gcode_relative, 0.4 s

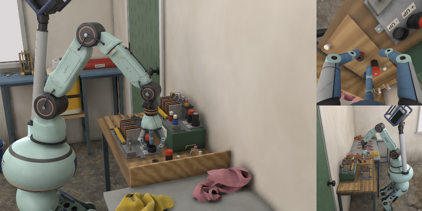R 363 -236 84, 0 1 -100, 96 27 0, 51, tips 0 -33 147, 29 17 146, -29 17 147. Base. Camera -87 -1645 782, 31 89 -33, 94 -33 -1

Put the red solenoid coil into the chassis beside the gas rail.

G91 G1 X-2.9 Y-39.3 Z-28.7 A-0.1 B0.0 C11.4 S51.2
